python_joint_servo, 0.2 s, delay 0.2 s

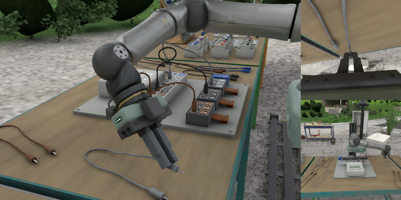R joints 4 85 79 88 138 -72 -87, 362 416 852, -62 25 -75, -36 -93 -2, 11. Torso joints 503. Base. Camera 205 916 1170, 33 -88 -35, -94 -35 -1
arm.servo_j([0.067, 1.482, 1.385, 1.539, 2.409, -1.252, -1.523])
arm.gripper.move(0.011)
torso.move(0.503)
base.move(0.000, 0.000, 0.000)

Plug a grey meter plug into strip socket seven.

arm.servo_j([0.126, 1.208, 1.475, 1.698, 2.346, -1.160, -1.322])
arm.gripper.move(0.000)
